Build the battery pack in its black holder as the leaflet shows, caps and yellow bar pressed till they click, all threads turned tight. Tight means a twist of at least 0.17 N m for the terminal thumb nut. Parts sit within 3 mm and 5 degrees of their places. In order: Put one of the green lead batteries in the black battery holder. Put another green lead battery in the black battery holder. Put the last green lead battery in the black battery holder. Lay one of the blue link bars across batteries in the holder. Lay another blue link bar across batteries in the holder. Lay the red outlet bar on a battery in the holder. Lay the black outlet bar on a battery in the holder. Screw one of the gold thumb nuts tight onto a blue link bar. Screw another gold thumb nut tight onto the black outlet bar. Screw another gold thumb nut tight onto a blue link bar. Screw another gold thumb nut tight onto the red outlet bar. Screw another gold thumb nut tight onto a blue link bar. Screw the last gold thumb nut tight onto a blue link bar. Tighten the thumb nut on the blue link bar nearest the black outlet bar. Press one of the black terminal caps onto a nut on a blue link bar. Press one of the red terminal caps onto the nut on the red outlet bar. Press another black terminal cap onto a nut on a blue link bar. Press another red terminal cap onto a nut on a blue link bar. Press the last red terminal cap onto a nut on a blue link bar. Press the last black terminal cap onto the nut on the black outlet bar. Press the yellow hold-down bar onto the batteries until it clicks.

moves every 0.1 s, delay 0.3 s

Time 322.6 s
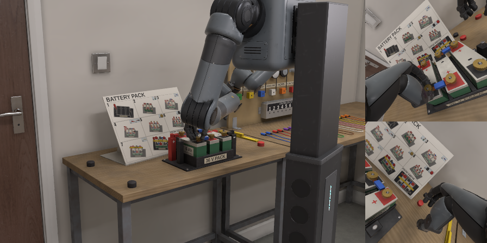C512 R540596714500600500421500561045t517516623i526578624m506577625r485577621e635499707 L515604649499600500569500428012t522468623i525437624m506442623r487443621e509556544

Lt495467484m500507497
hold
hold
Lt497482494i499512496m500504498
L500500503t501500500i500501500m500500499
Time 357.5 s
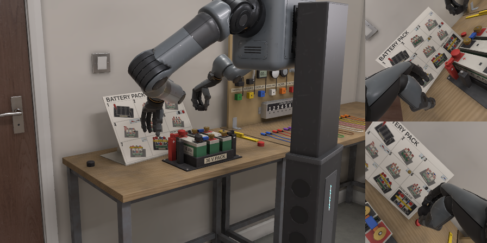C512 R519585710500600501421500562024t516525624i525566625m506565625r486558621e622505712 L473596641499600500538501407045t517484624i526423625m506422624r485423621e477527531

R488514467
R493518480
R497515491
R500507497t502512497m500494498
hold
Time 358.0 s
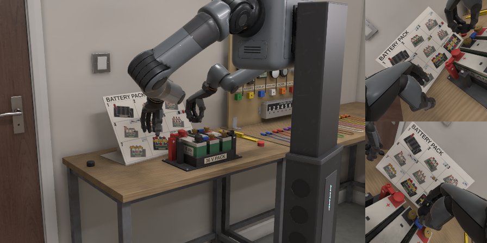C512 R511593684500600500421500561024t516525624i525566625m506565625r486558621e611521708 L473596641499600500538501407045t517484624i526423625m506422624r485423621e477527531

hold
R500500500
Rt502515497i499491498m500493498
R500501499t502522494i499487496m500491497
R501503498t503525493i499486496
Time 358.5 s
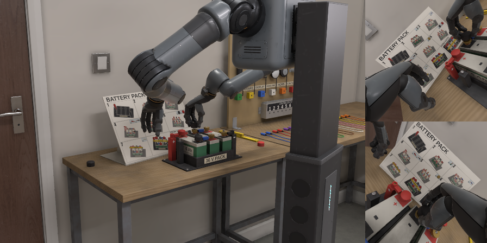C512 R511597682500600500421500561024t517525624i525566625m506565625r486558621e609525707 L473596641499600500538501407045t517484624i526423625m506422624r485423621e477527531

R501504498m500490496e498499501
R500504499i499486496
R500504500
R501505500
R500505500
R500505500
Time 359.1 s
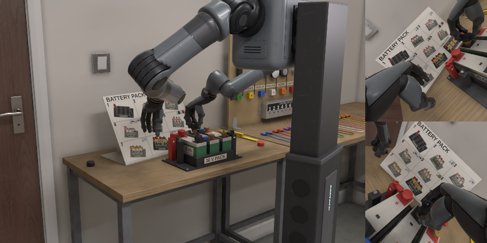C512 R511598681500600500421500561023t517526624i525566625m506565625r486558621e609525707 L473596641499600500538501407045t517484624i526423625m506422624r485423621e477527531

R500505500
R500504500
R500502500
hold
hold
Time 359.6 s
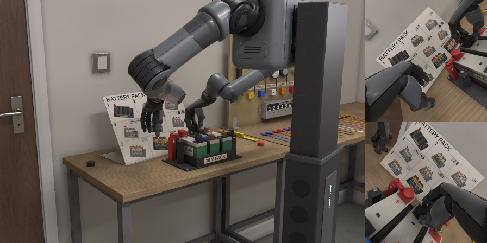C512 R511601681500600500421500561023t517526624i525566625m506565625r486558621e609526706 L473596641499600500538501407045t517484624i526423625m506422624r485423621e477527531

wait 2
R500502499
R500504499
R501505500
R501507500
R501508500
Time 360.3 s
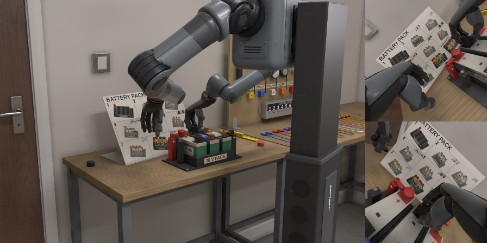C512 R511602681500600500421500561023t517526624i525566625m506565625r486558621e609526706 L473596641499600500538501407045t517484624i526423625m506422624r485423621e477527531

R501509499
R501509499499500499500
R500500500
hold
R500502500500500500500
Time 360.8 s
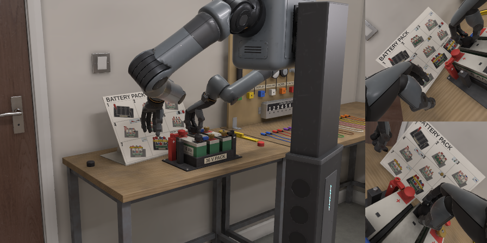C512 R511602681499600501421499561023t516526624i525566625m506565624r486558621e609527705 L473596641499600501538501407045t517484624i526423625m506422624r485423621e477527531

hold
hold
hold
R501501499t502515497i499492498m500494498
R501500499t500503500i500499500m500499500
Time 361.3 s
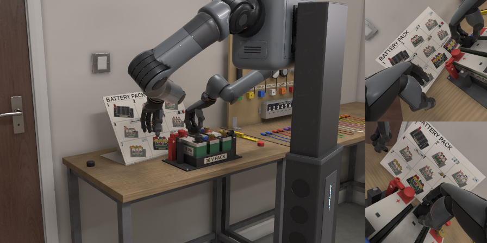C512 R511602682499600500421499561023t516526624i525566625m506565624r486558621e609527705 L473596641499600500538501407045t517484624i526423625m506422624r485423621e477527531

Rt500499500i500501500m500501500r500501500
Rt500499500i500501500m500501500r500502500
Rt500498500i500502500m500502500r500503500
R500498500t500498500i500502500m500502500r500503500
R500488501t500494499i501507499m500507499r499511500
R501478507t501492499i501510499m500511499r499516500
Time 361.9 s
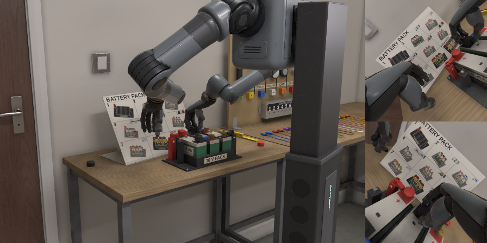C512 R511602681500600500421500561027t516524624i525568625m506567625r486559621e609527705 L473596641500600500538501407045t517484624i526423625m506422624r485423621e477527531

R506482526t501494500i501507500m500508500
R510492545i500503500e516472511
R513500556
R513504561
R514508561
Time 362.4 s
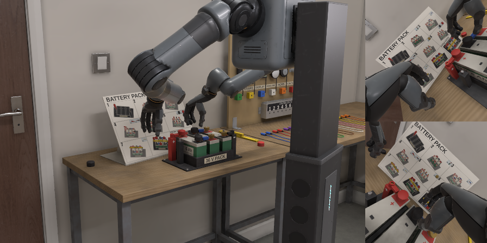C512 R512596686500600500421500561045t517516623i526578625m506577624r485575621e612522708 L473596641500600501538501407045t517484624i526423625m506422624r485423621e477527531

R513510559500500500500
R513519553
R511527546e496504500
R508534532
R505535519
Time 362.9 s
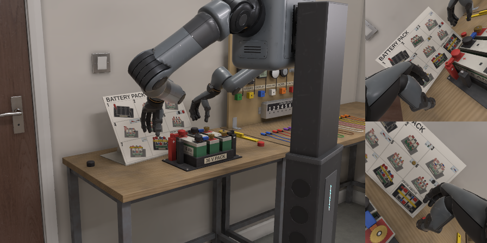C512 R519599719500600499421501561046t517515624i526578625m506578625r485577621e620510711 L473596641499600500538501407045t517484624i526423625m506422624r485423621e477527531

R504532508
R502525502
R501515499
hold
hold
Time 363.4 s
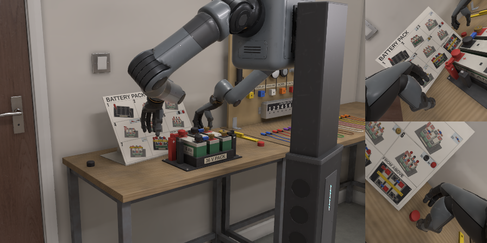C512 R522616734500600499421501561046t517515624i526578625m506578625r485577621e617517709 L473596641500600500538501407045t517484624i526423625m506422624r485423621e477527531

hold
R498506499
R497513499
R498518499
R500518500
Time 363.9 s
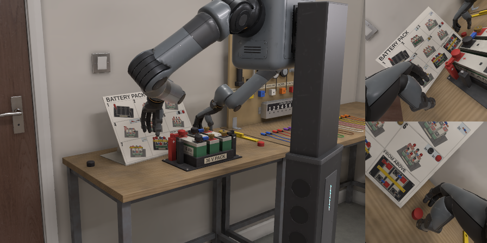C512 R523620734500600500421500561046t517515624i526578625m506578625r485577621e616521708 L473596641499600500538501407045t517484624i526423625m506422624r485423621e477527531

R500515500
R500511499
hold
hold
R501502500t500501499
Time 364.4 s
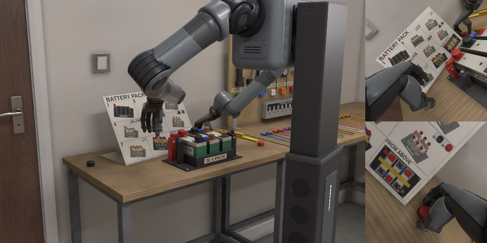C512 R522628734500600500421500561046t517515624i526578625m506578625r485577621e613527704 L473596641499600500538501407045t517484624i526423625m506422624r485423621e477527531

hold
Rt500505500i500497500m500497500r500498500
Rt500505500i500495500m500495500r500495500
hold
Rt500504500i500495500m500495500r500495500
Rt500504500i500495500m500495500r500496500
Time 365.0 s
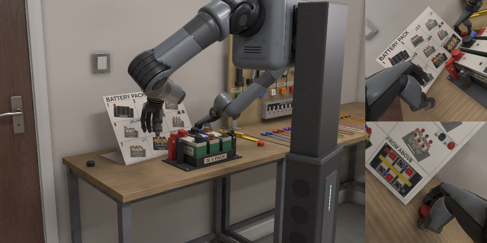C512 R521629734499600500421500561042t517518623i526577625m506577625r485576621e613528704 L473596641499600500538501407045t517484624i526423625m506422624r485423621e477527531

Ri500495500m500495500r500496500
Rt500504500i499495500m500495500r500496500
Rt500504500i499494500m500495500r500496500
Rt500501500i499494500m500498500r500496500
Rt500499500i499493500m500500499r500496500
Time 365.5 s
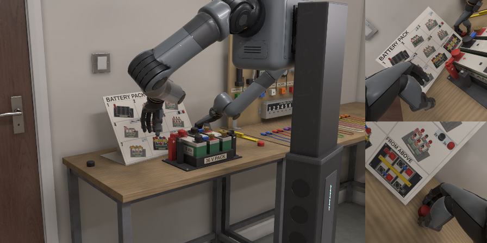C512 R521629734499600500421500561031t517523624i526572625m506568625r485569621e613528704 L473596641499600501538501407045t517484624i526423625m506422624r485423621e477527531

Ri499493500r500496500
Ri499492499r500496500
Rt500503500i500496499r500497500
Rt500508499i500496498m500499500
Rt501512498i500494498m500498500
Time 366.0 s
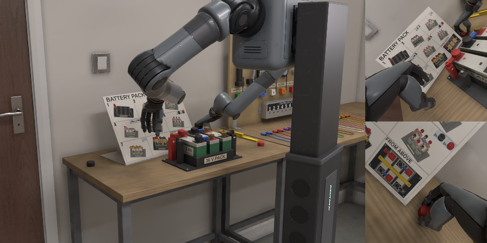C512 R521629734499600500421499561028t517522624i525567626m506567624r486563621e613528704 L473596641499600501538501407045t517484624i526423625m506422624r485423621e477527531

Rt501513497i499492498
R501500500t501511497m500497499
R501491500i499491498m500496499r500499500
R500479499t501510498e505481510
R499466495
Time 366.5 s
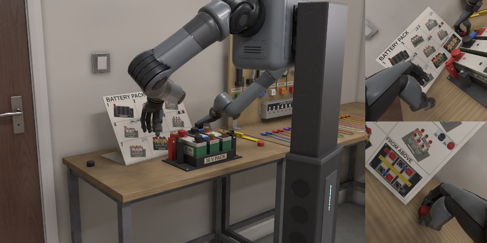C512 R521629734499600500421500561025t517525623i525566625m506567624r486560621e613528704 L473596641499600501538501407045t517484624i526423625m506422624r485423621e477527531

R500459487
R501458475
R501461464
R501467455
R502474452e508490501
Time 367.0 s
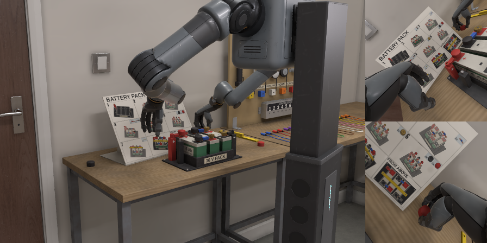C512 R522613730500600500421500561025t516524623i525565625m506566624r486559621e617518708 L473596641500600500538501407045t517484624i526423625m506422624r485423621e477527531

R502479452e504494501
R501483454t502512498
R501487459
R501491465
R501501476
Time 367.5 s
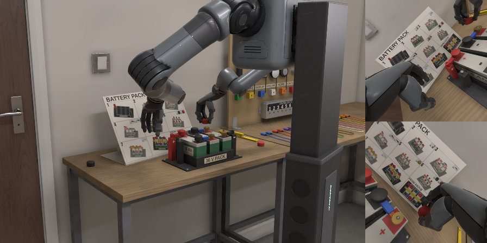C512 R523598705500600500421500561025t516524623i525565625m506566624r486559621e623511710 L473596641500600500538501407045t517484624i526423625m506422624r485423621e477527531

R501509487
R501508495
hold
hold
hold
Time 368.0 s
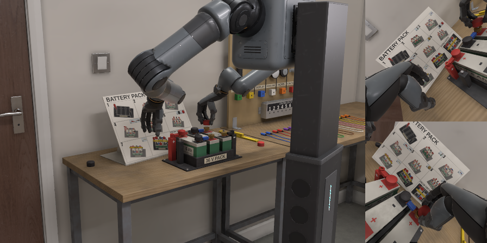C512 R524597692500600500421500561025t517525624i525565625m506566624r486559621e623515708 L473596641499600500538501407045t517484624i526423625m506422624r485423621e477527531

R499500500t503518495i499489497m500495498
R499501500t504524493i499485496m500493498
R499503499i499485495m500493497
R500505499t503524493i499483495m500492498r500499500
R500505500m500492497
R500504500
R500504500
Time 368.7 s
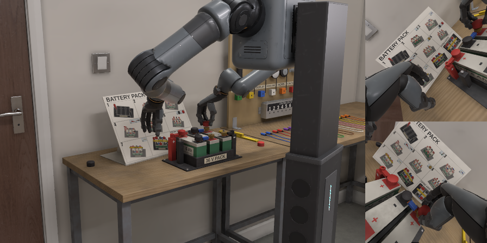C512 R524598691500600500421500561024t517526623i525566625m506566624r486559621e623516708 L473596641499600500538501407045t517484624i526423625m506422624r485423621e477527531

R500504500
R500504500
R501505500
R501504500
hold
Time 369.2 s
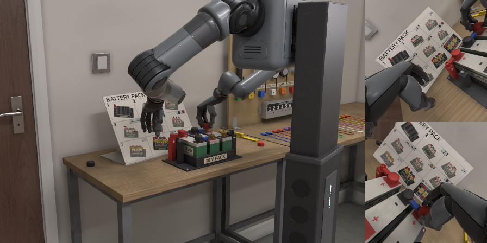C512 R524600691500600500421500561023t517525624i525565626m506566624r486559621e623518707 L473596641499600500538501407045t517484624i526423625m506422624r485423621e477527531

hold
hold
R500502500
R500504500
R500505500
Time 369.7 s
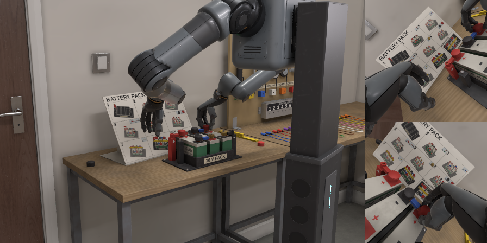C512 R524602691500600500421500561023t517525624i525565626m506566624r486559621e622519707 L473596641499600500538501407045t517484624i526423625m506422624r485423621e477527531

R500507500
R501508500500500499500
R501509500
R501509500
R500500501
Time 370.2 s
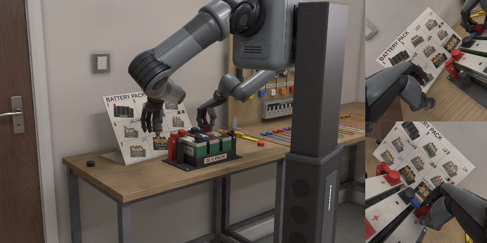C512 R524602691499600500421500561023t517525624i525565625m506565624r486559621e622519706 L473596641499600501538501407045t517484624i526423625m506422624r485423621e477527531

hold
R500502500500500500500
hold
hold
hold
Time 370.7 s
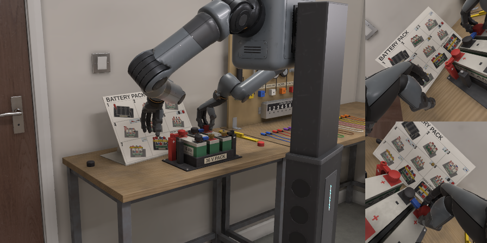C512 R524602692500600500421500561023t517525624i525564625m506565624r486559621e622519706 L473596641500600500538501407045t517484624i526423625m506422624r485423621e477527531

R501501500t502515496i499491497m500496498
R501500500t500503500i500498500m500499500
Rt500499500i500501500m500501500r500501500
R500499500t500498500i500501500m500501500r500502500
Rt500498500i500501500m500502500r500503500
R500498500t500498500i500502500m500502500r500503500
R501488501t500494500i501510499m500507500r499511500
R505479505500501500500t500493499i501513498m500510500r499511500
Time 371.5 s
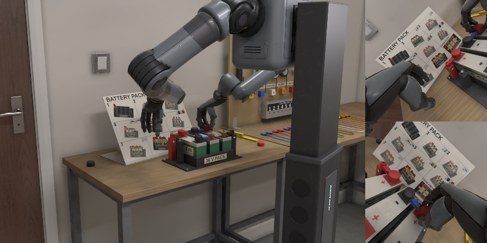C512 R524602691500600500421500561028t517523624i525567626m506567624r486560621e622519706 L473596641500600500538501407045t517484624i526423625m506422624r485423621e477527531

R519486518500505500500i501509499m500507500r499512500
R534499531500508500500t500498500i500503500r499509500
R542509538500511500500i500499500e525473498
R545514539500513500500
R548516536500515500500i500499500
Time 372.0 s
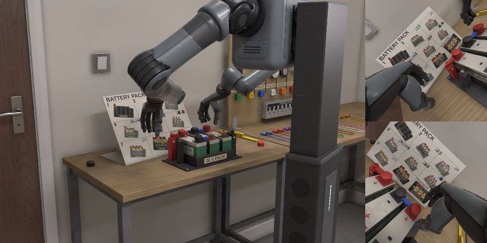C512 R529596697500600500424500565046t517516623i526579624m506577624r485574621e627514707 L473596641500600500538501407045t517484624i526423625m506422624r485423621e477527531

R551517531501515499500
R554517524501515499500
R557517517500515500500
R557516512500514500500e515485492
R555516508501513500500e511487494
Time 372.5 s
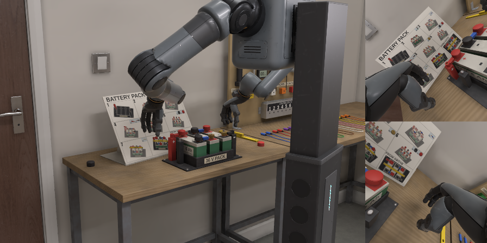C512 R556605716500600500443500583045t517516624i526578625m506577624r485578621e640502704 L473596641500600500538501407045t517484624i526423625m506422624r485423621e477527531

R548515505501510500500
R539515503500507499500
R526517502500505499500
R514518501500503500500
R506511501
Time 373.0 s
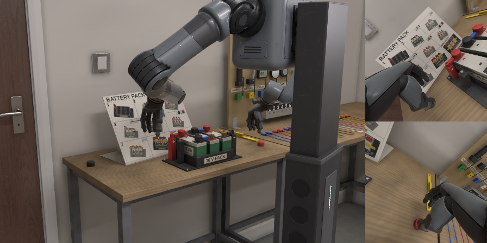C512 R584613722500600501464499593045t517516624i526577625m506577624r485578621e647494700 L473596641500600500538501407045t517484624i526423625m506422624r485423621e477527531

hold
R500500500
hold
R500501499
R499507499
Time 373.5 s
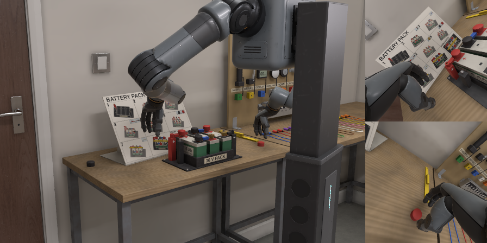C512 R590619723500600500468500595045t517516624i526577625m506577624r485578621e649498699 L473596641499600500538501407045t517484624i526423625m506422624r485423621e477527531

R498514499
R497518499
R498519499500501500500
R500516499
R501511500500500500500
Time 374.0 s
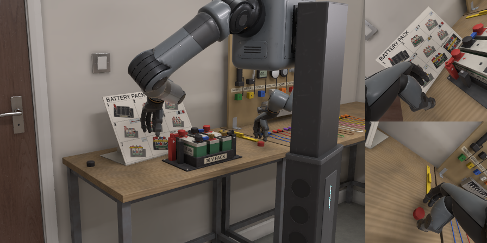C512 R589624722500600500468500595045t517516624i526577625m506577624r485578621e648501698 L473596641499600500538501407045t517484624i526423625m506422624r485423621e477527531

R500506500
hold
hold
hold
Rt501505500i500495500m500496500r500495500
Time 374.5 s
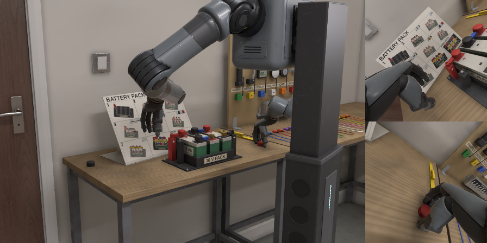C512 R589630722500600500468500595045t516516624i526577625m506577624r485578621e648508697 L473596641499600501538501407045t517484624i526423625m506422624r485423621e477527531

R500501499
Rm500496500
R501501500t500505500i500495500m500496500r500496500
Rt500505500i500495500m500496500r500496500
Rt500505500i500495500m500496500r500496500
Rt500506499i500495500m500496500r500496500
Rt500506499i500495500m500496500r500496500
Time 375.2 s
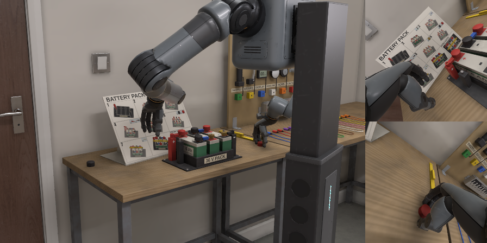C512 R589630722500600500468500595037t517519624i526572625m506572624r485573621e648508697 L473596641500600501538501407045t517484624i526423625m506422624r485423621e477527531

Rt500506500i500495500m500496500r500496500
Rt501501500i500499500m500501500r501494500
Rt501505499i500498499m500500499
Rt501509498i500496499m500499499
Rt501511497i500494498m500497499
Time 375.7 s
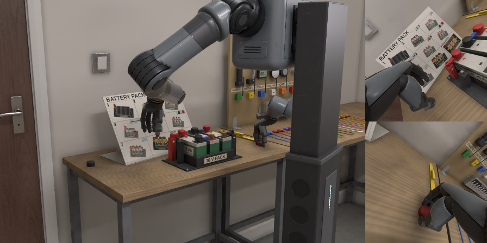C512 R589629722500600500468500595027t516523624i525566625m506567625r486566621e648508697 L473596641500600500538501407045t517484624i526423625m506422624r485423621e477527531

Rt501509498
R500494499t501510498i499493498m500496499r500499500
R500482499t501509498
R497468499500498500500e500469508
R494457495500495500500e498457510
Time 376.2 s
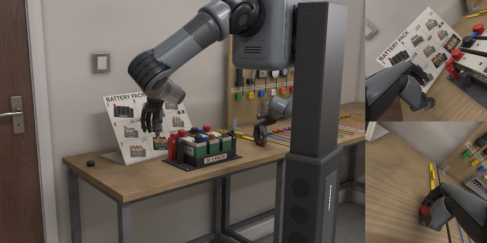C512 R589630722500600500468500595025t516525623i525567624m506567624r486561621e648508697 L473596641499600500538501407045t517484624i526423625m506422624r485423621e477527531

R487453488500493500500e498457507
R477455478499492500500
R468463469499490500500
R462476463500489500500
R459486459500489500500
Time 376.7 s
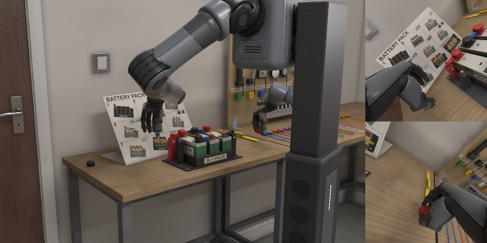C512 R586611719500600501462500593025t516525623i525566624m506567624r486561621e648491700 L473596641499600500538501407045t517484624i526423625m506422624r485423621e477527531

R458492458500488500500
R457494458500488500500
R457494458499488500500e488541501
R457493457499489500500e482542502
R456493457499489501500e476545499
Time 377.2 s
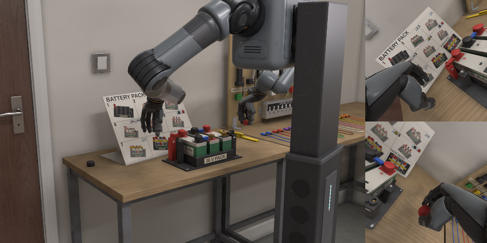C512 R566599699500600500444500583025t516525623i525566624m506567624r486561621e646494701 L473596641499600500538501407045t517484624i526423625m506422624r485423621e477527531

R457494458500490501500e473545497
R460495460500491500500
R464496464499492500500
R468497468499494500500
R476503476500496500500
